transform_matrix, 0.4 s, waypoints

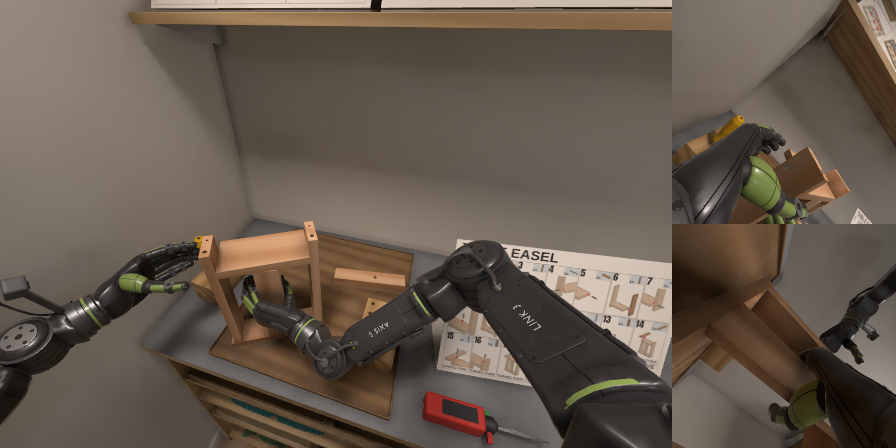R 540 37 148, 99 1 13, -1 100 -2, 41, tips 16 24 125, 21 78 126, 4 81 124, -13 86 122, -27 90 109. L 513 177 266, 2 -100 0, -100 -2 1, 85, tips 15 4 125, 21 -96 125, 4 -97 125, -12 -98 122, -27 -98 106. Base. Head -13 38. Camera 107 -18 639, 77 -17 -61, -22 -98 0
right matrix: 0.135 -0.008 0.991 0.540 -0.022 1.000 0.012 0.037 -0.991 -0.023 0.134 0.148; gripper: 0.041; thumb: 0.016 0.024 0.125; index: 0.021 0.078 0.126; middle: 0.004 0.081 0.124; ring: -0.013 0.086 0.122; little: -0.027 0.090 0.109
left matrix: 0.012 -1.000 0.017 0.513 0.004 -0.017 -1.000 0.177 1.000 0.012 0.004 0.266; gripper: 0.085; thumb: 0.015 0.004 0.125; index: 0.021 -0.096 0.125; middle: 0.004 -0.097 0.125; ring: -0.012 -0.098 0.122; little: -0.027 -0.098 0.106
base: 0.000 0.000 0.000
head: -0.222 0.659

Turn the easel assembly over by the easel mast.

right matrix: 0.136 -0.007 0.991 0.541 -0.018 1.000 0.010 0.038 -0.991 -0.019 0.136 0.149; gripper: 0.032; thumb: 0.015 0.022 0.123; index: 0.021 0.071 0.125; middle: 0.004 0.067 0.125; ring: -0.013 0.066 0.122; little: -0.028 0.090 0.109
left matrix: 0.011 -1.000 0.018 0.513 0.004 -0.018 -1.000 0.177 1.000 0.011 0.004 0.267
